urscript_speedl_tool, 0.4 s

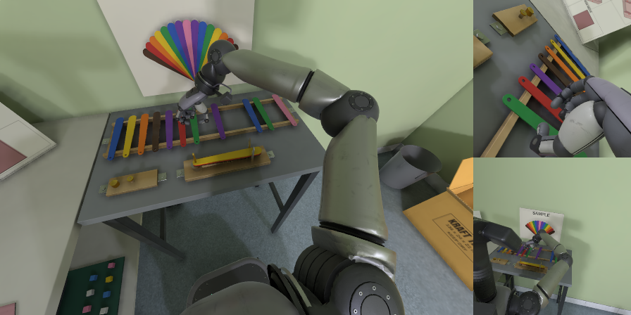R -127 343 392, 0 100 -2, -99 0 -14, 15, tips 14 20 91, 14 58 92, 5 37 62, -8 34 55. Base. Camera 389, 0 79 61, 100 0 0

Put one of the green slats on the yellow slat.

speedl(in_tool([-0.010, 0.005, 0.011, 0.00, -0.01, -0.10]), a=5)
rq_move(207)
set_thumb([0.000, 0.000, 0.000])
set_index([0.000, 0.000, 0.000])
set_middle([0.000, 0.000, 0.000])
set_ring([0.000, 0.000, 0.000])
set_base([0.000, 0.000, 0.000])
